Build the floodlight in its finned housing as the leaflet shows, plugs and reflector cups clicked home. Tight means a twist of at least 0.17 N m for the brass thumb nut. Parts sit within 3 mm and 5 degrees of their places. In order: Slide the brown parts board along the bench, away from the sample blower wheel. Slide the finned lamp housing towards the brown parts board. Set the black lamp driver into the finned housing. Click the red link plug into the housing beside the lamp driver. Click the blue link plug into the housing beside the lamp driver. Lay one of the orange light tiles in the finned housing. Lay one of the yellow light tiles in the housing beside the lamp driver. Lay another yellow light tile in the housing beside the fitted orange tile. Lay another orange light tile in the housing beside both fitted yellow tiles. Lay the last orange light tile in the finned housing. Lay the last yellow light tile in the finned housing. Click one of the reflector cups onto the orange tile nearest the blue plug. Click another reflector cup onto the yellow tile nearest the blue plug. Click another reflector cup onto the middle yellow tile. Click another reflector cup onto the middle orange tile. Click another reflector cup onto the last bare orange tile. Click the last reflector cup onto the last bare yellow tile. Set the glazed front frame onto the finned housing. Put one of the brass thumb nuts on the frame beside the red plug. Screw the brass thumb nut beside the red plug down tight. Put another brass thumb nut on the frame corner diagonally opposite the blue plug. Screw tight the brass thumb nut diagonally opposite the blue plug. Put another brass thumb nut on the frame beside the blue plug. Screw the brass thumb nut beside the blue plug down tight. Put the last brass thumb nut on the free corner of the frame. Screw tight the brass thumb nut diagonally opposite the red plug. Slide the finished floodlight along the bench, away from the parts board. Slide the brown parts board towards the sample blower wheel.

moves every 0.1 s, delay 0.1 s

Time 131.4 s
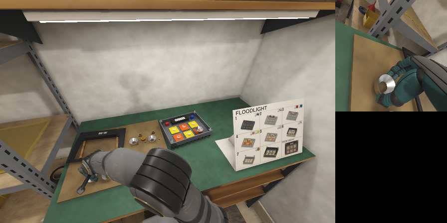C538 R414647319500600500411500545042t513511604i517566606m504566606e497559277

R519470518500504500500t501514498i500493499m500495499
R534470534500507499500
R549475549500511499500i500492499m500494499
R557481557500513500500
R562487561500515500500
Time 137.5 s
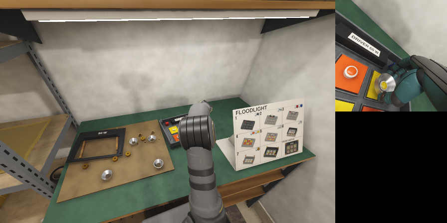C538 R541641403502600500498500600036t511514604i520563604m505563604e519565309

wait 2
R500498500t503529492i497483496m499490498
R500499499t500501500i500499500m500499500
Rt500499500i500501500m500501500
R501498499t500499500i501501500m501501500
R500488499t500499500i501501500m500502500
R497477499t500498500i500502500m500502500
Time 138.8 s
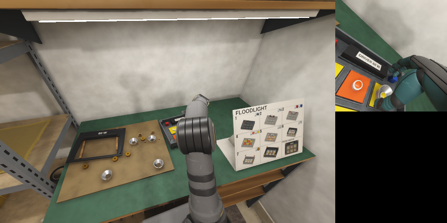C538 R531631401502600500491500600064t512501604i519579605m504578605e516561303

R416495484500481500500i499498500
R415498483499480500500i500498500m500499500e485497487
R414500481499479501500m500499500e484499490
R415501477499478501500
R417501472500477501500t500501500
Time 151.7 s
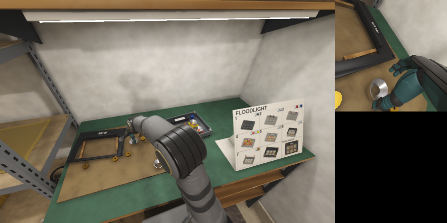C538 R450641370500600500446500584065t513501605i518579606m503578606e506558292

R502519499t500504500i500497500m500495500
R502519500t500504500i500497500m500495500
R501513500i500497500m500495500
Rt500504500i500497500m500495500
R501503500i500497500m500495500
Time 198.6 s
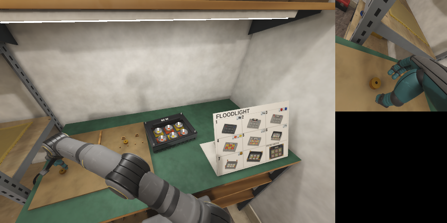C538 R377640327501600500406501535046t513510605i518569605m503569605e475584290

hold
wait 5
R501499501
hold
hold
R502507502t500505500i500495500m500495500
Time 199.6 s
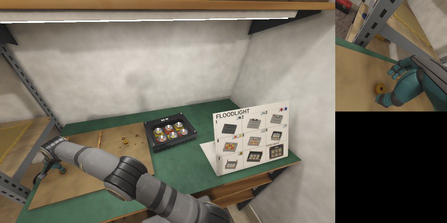C538 R375643326500600500406500533046t513510605i518569605m503569605e473586290

R503514503
R503519502t500505500i500495500m500495500
R502519502t500504500i500495500m500495500
R502513501t500504500i500495500m500495500
R501507501501500500500t500504500i500495500m500495500
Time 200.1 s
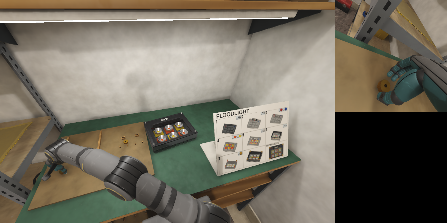C538 R376648327500600500406500533035t513515605i518563605m503563605e473587291

Rt500504500i500495500m500495500
R501501500t500505500i500495500m500495500
Rt500505500i500495500m500495500
Rt500505500i500495500m500495500
Rt500500499i500501500m500495500
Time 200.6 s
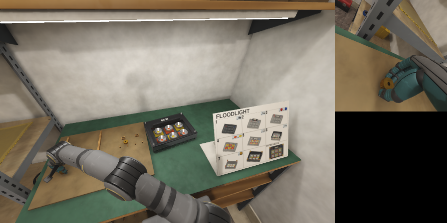C538 R376650327500600501406500533022t513521605i518556605m503555605e473587291

R501498500t500503500i500498500m500500499
R501488501t500507498i500496499m500500499
R502475501t501510498i500494498m500499499
R507457506t501508498i500495498
R516447513t501508498
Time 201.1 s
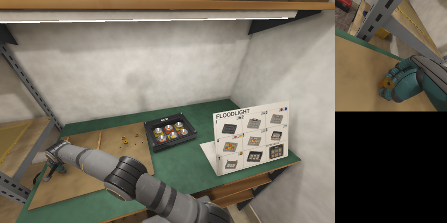C538 R376647327500600501406500533019t512523604i518555606m503554605e473587291

R532452526
R548464538i499494499
R560479547
R566487551e538468514
R568492553t501508498i499493498m500498499
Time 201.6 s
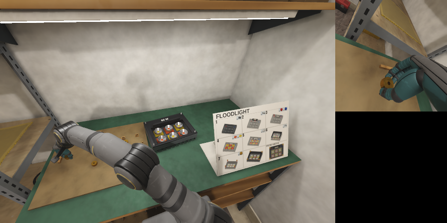C538 R388631337500600501406499533019t513523604i518555606m503554605e483575294

R568493554500501499500
R569494555t501509498i500492498m500497499
R569494555
R569495554
R569494554
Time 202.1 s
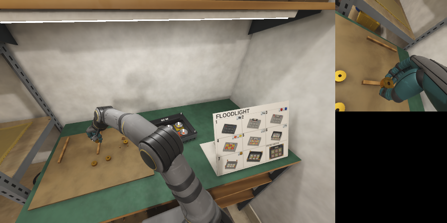C538 R414629358500600501406500534018t513523604i518555605m503553605e497567300

R568494554
R568494554
R568495554
R568495554
R566496552
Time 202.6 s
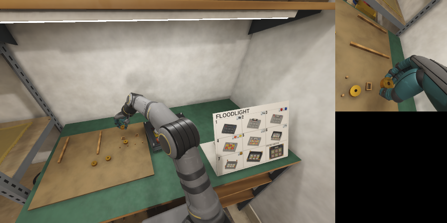C538 R440627379500600501406500534018t513523604i518555606m503553605e507566307

R561498548500501500500
R549504538t502510498
R534510527t502511497
R520510515
R510506507500500500500
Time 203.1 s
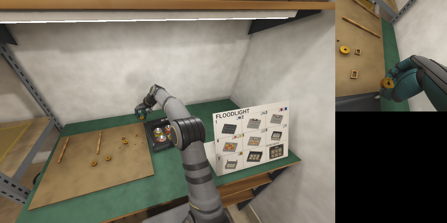C538 R462627396500600500406500535018t513523604i518555606m503553605e514572316

hold
R501500501
hold
hold
R501504500499500501500
R502509500499500502500
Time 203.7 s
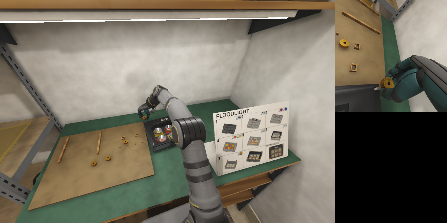C538 R464629398500600500406500535018t513523604i518555606m503553605e515574318

R502512501499500503500
R501512501
R501511500i499491497
R501510500
R501508500
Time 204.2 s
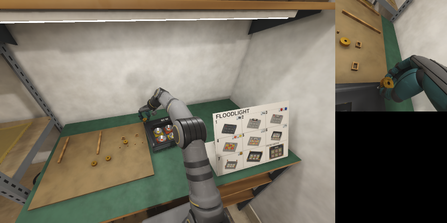C538 R465633398498600499406498535018t513523604i518555606m503553605e516575319

R500507500
R500505500
hold
hold
hold
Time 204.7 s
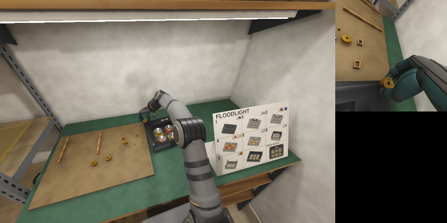C538 R465636398497600499406498535018t513523604i518555605m503552605e516575319

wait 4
R500500500
hold
hold
Rt500505499i500496499m500499500
Rt500501500i500501500m500500501
Rt500499500m500501500
Rt500499500i500502500m500502500
Rt500498500i500502500m500503500
Rt500497500i500503500m500503500
Rt500491500i500508500m500510500
Rt500493500m500510500
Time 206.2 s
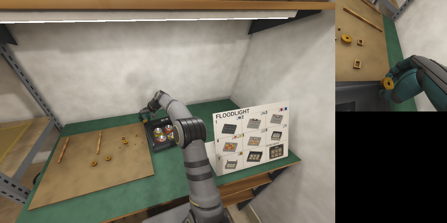C538 R464636398497600499406498535025t513519605i518559605m503556605e516575319

hold
Ri500502500
Rm501501500
hold
R498499500500500499500
R494498501501500498500
R489498500501500497500
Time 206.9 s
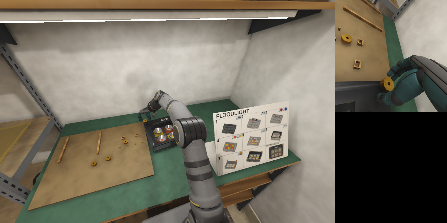C538 R464636398498600499406498535039t513513605i518565605m504565605e516575319

R486498497
R485499496
R484499496
R483500500t501504500
R484500504t501507500
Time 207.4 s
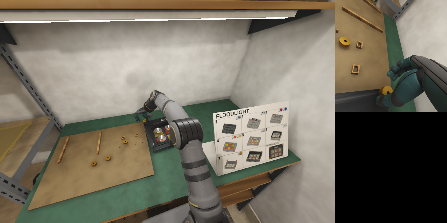C538 R460635397500600500406500535045t512508605i518565605m504565605e513576319

R487500509t500509500
R492500513t498511499
R499500515t496510499
R505500516t493508499
R510500513t492503499
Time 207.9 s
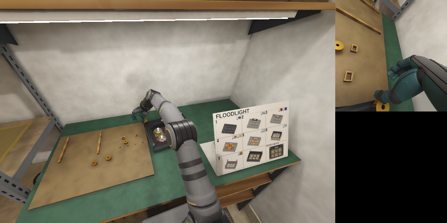C538 R455635400500600500406500535036t519516604i518565605m504565605e510580322

R514501509t492499500
R516501503t493495500
R516501498t495492501
R514501493t497488501
R510501488t501486502
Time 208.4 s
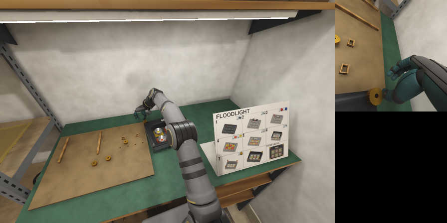C538 R459635403500600500406500535028t508524602i518565605m504565605e512582323

R504500486t504486502
R498500485t507489501
R492499487t509494501
R488499492t509499501
R486499497t508503501
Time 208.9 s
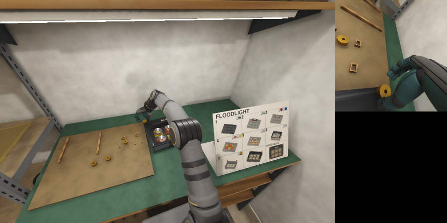C538 R460636398500600500406500534047t508505604i518565605m504565605e513576320

R486500503t506507500
R489500508t502508500
R493500512t500510500
R499500514t497510500
R505500515t494509499
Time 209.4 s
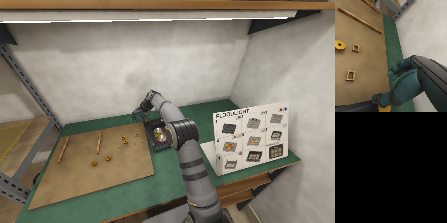C538 R455635399500600500406500535045t520508605i518565605m504565605e510579321

R510501513t492506499
R515501509t490502500
R517501504t490497500
R517501498t491492501
R515502493t493488501
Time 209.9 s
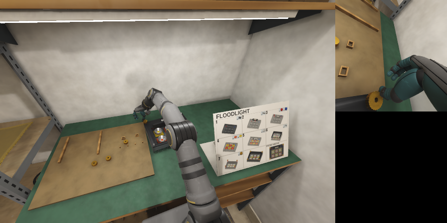C538 R458635403500600500406500535027t514525603i518565605m504565605e511582323

R511502488t497484502
R505501486t501482502
R499501485t506484502
R492500487t509490501
R488500491t510496501
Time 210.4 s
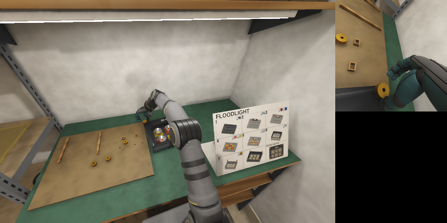C538 R461636399500600500406500535044t504509604i518565605m504565605e513577320

R486499497t509502501
R488500503t506505501
R490500508t503508500
R494500512t500509500
R499500514t497510500
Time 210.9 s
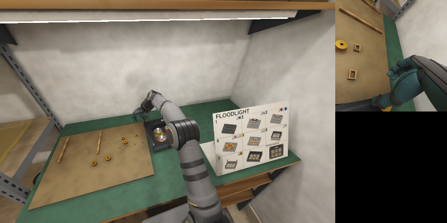C538 R456636398500600500406500535048t518504605i518565605m504565605e511578320

R504500515t494510500
R510500514t492508499
R515501510t490504499
R517502505t488499500
R518502498t489493501
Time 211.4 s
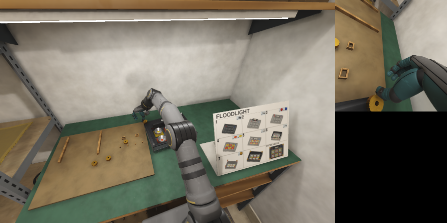C538 R456635402500600500406500535030t519522603i518565605m504565605e511583323

R515502493t491488501
R511502488t496485502e504484490
R505501486t501483502e502484489
R499500485t505486502e499486489
R493500487t509491501
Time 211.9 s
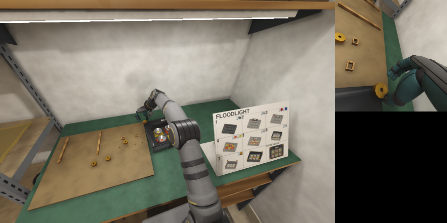C538 R461636400500600501406500535038t503515603i518565605m504565605e513578321

R488500491t510497501
R486500497t510501500
R486500502t508506500
R489500508t506509500
R492500512t502512500
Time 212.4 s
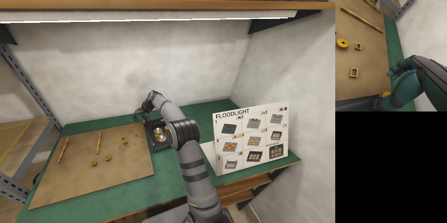C538 R457636398500600500406500535051t515502604i518565605m504565605e511577320

R498500514t498513500
R504500515t495512500
R511500513t493508500
R515501509t491504500
R517501504t490499500
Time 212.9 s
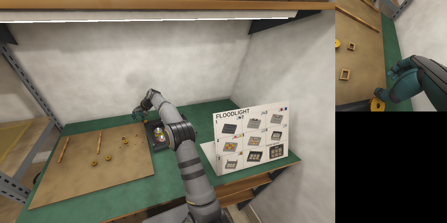C538 R456636402500600500406500535033t521519604i518565605m504565605e510582323

R517502498t490494501
R515502496t492489501
R511502495t495484502
Rt499481502
Rt503483502
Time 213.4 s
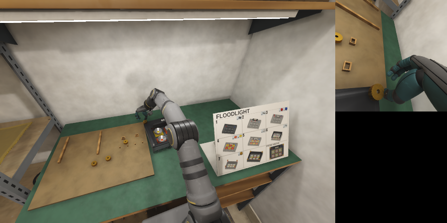C538 R460636402500600501406500535029t506523603i518565605m504565605e512580322

Rt505488501
Rt507493501
R501499500t505499500
R501499498t503506500
R501500493t502508500
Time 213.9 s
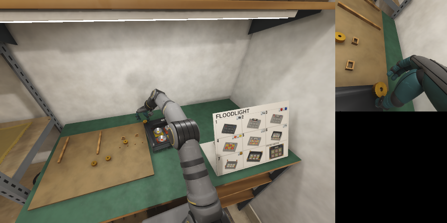C538 R461636401500600500406500535047t511505605i518565605m504565605e512579322

R499500488t501508500
R496500486t502508500
R491500488t504508499
R487500492t505509499
R485500497t505510499
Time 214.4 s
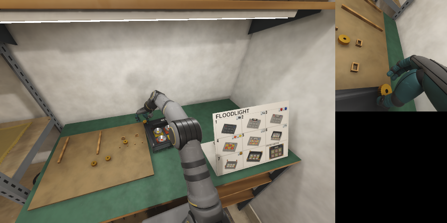C538 R460636398500600500406500534044t510508605i518565605m504565605e512576319

R485500503t503511499
R489500509t500511499
R493500513
R499500514t496504500
R504500514t496500500
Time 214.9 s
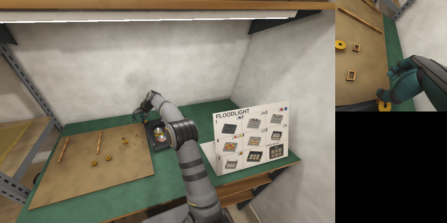C538 R455636399500600500406500535033t517519604i518565605m504565605e510579321

R510500511t495497501
R514501508t494495501
R516501503t494492501
R516501498t495488501
R515501492t497485502
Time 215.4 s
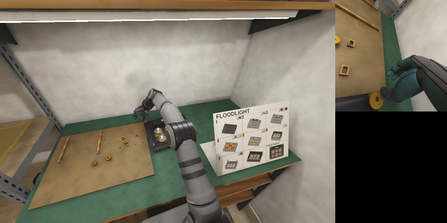C538 R458636402500600500406500535027t512526603i518565605m504565605e511582323

R511501488t500481502
R511502485t504478502
R514503485t508476502
R515503486t512476502
Rt512488501
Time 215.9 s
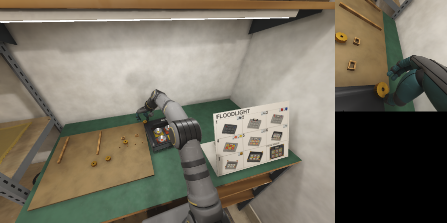C538 R462637399500600500406500534040t504512604i518565605m504565605e513577320

Rt503505500
Rt499510500
Rt498510500
Rt499506500
R501500500
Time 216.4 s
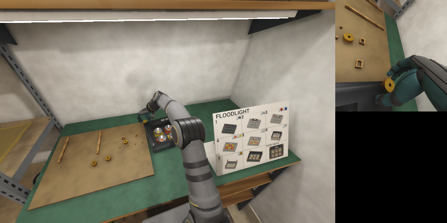C538 R464637397500600500406500535042t513510605i518565605m504565605e515574319

R501499500t500504500i500494500m500495500
R502498501t500509500i500488500m500489500
Rt499512500m500489500
Ri500494500m500495500
Rt500505500i500498500m500497500
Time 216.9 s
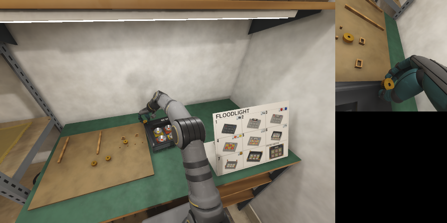C538 R464636397500600500406500535021t513521605i518555606m504555605e515574319

Rt501507498i499493498m500497499
Rt503524490i499482493m500491496
Rt504536482i499474488m500487494
Rt503531485i499478490m500489495
Rt503530486m501488495
R501499502500506500500t503527488i500480492m501490496
R502499503500516500500t502524491i502483494m501491497
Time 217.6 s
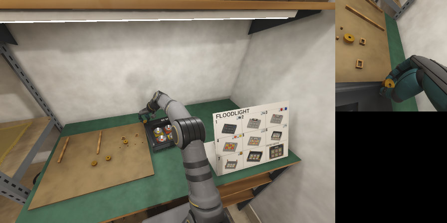C538 R464637397500600500406500534016t513524604i515552605m503553605e515574319

R502499503500525500500t501520493i503486495m500494498
R502499503500531500500t501516495i503488496m500495498
R502499502500534500500t501512497i500492498m500496499
R502499502501535500500t502509498i500495499m500496499
R502499502501536500500t504508498i500496499m500496499
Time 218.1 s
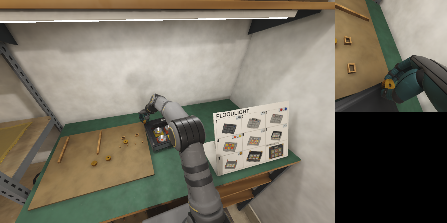C538 R464636398500600499423501564018t510523604i518551605m503555605e513570313

R503500502501536500500t504507499i499497499m500496499
R503500502500536500500t505507499m500495498
R503500502500536500500t506511497i499495498m500494497
R503500502500536500500t506512497i499494498
R504499503501536499500t505513497i499494498m501493498
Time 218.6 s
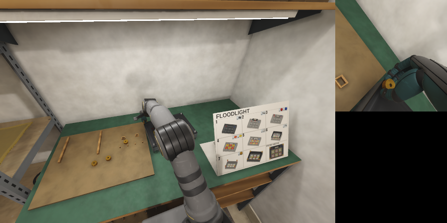C538 R464637398500600499460501592016t513524604i519550605m503556605e504566306

R505499503501536499500t502516495i498491497m501490497
R506499503501536499500t502522491i498488495m501487495
R507498502501531499500t502521492i498490496
Rt503519493i499492497
Rt502515495i499495498m500490496
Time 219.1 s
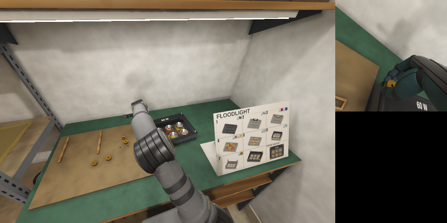C538 R463637398500600500503500600008t515530603i518546604m504556606e492571300

Rt497506498i500498499m500491497
Rt496502500i499501501m500492498
Rt497502500i499500500m499494499
Rt497501500i499500500
Rt499501499i500498499m500497499
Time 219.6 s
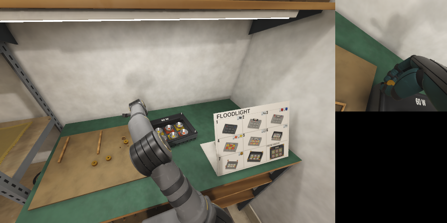C538 R464636398500600500508500600011t517528604i518549605m504555606e490572299

Rt499502499m501501500
Rt498501499i500498499m501502500
Rt497500500i500499499m500502500
Rt497499500i500500499m500503500
R505500500t497498500i499500499m500503500
Rt495491500i499509500m500507499
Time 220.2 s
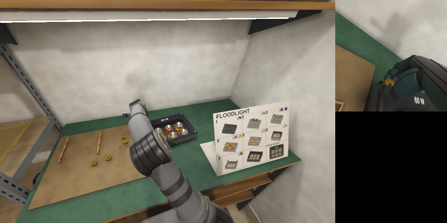C538 R464636398500600500509500600016t519526604i519552605m504559606e489572299

Rt493489500i499511500m500504499
Rt492490500i499511500m500501499
Rt496496500i499505500
Rt500500501i499500501m499499500
hold
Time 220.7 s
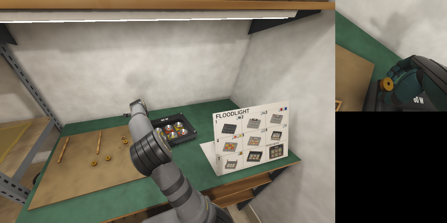C538 R465636398501600500509500600035t511515604i518564605m504562605e489572299

R501500500500493500500
R501500500499479501500i500499500
R501500500500473501500
R501498501500479501500
R500498500501488500500
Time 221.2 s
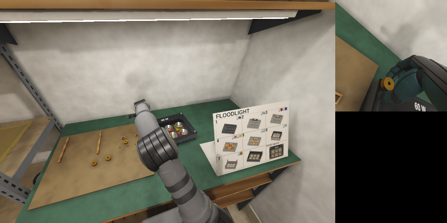C538 R465637398500600499490501600033t513516605i517562606m503562605e493570301

hold
hold
hold
hold
Rt500506500i500494500m500495500
hold
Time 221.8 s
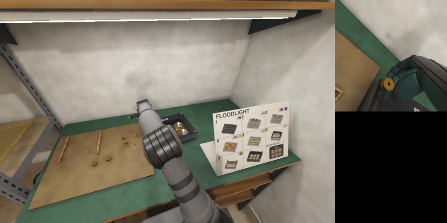C538 R464636398501600500483500599032t513516605i517561606m503562605e496568301

R500499501t500506500i500493500m500495500
Rt500506500i500495500m500495500
Rt501509498i500493498m500497499
R501500501t502522492i500486494m501494497
Rt502524491i500485494m501494497
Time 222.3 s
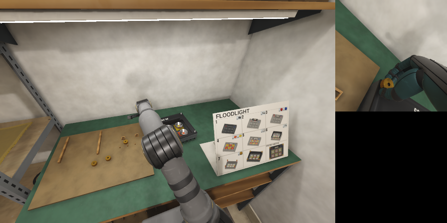C538 R464636398501600500483500599019t513523605i518554606m503555605e496568301

Rt502524490i499485494
R501499501t503528488i499483493m500493497
Rt503531485i498480491m500492496
Rt504534482i498478490m500490496
Rt504536481i499476489
Rt505535482i501477490
Rt503532484i497479491
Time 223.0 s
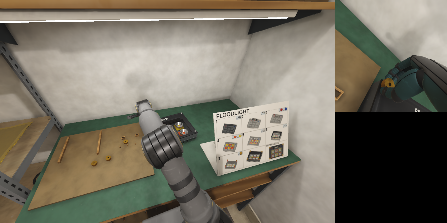C538 R464636398501600500483500599015t514525604i519552605m503554604e496568301

R502499502500506500500t503529487i498482493m501492497
R502499502499517500500t502525490i498485494m501494498e480510494
R501499502499528500500t501521492i496489495m500495498
R501499502500535500500t501518493i496491496m500496498
R502499501501538500500t503515495i497492497
